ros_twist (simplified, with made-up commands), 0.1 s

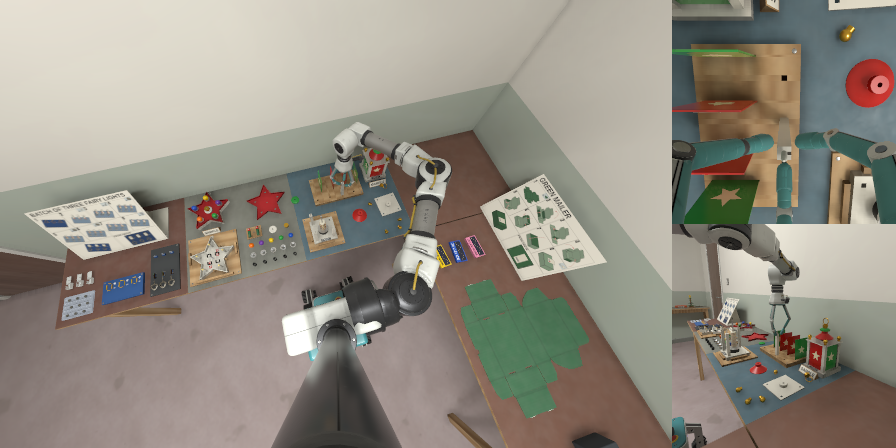R 616 -225 146, 0 0 -100, -86 51 0, 24, tips 0 -18 199, 17 9 199, -16 10 199. Base. Camera 39 -24 1141, 35 -10 -93, -28 -96 0

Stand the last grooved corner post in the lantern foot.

twist: {linear: {x: -0.002, y: -0.001, z: -0.098}, angular: {x: 0.00, y: 0.00, z: 0.00}}
gripper: {position: 0.024}
thumb: {thumb_x: 0.000, thumb_y: 0.000, thumb_z: 0.000}
index: {index_x: 0.000, index_y: 0.000, index_z: 0.000}
middle: {middle_x: 0.000, middle_y: 0.000, middle_z: 0.000}
cmd_vel: {linear: {x: 0.000, y: 0.000}, angular: {z: 0.00}}
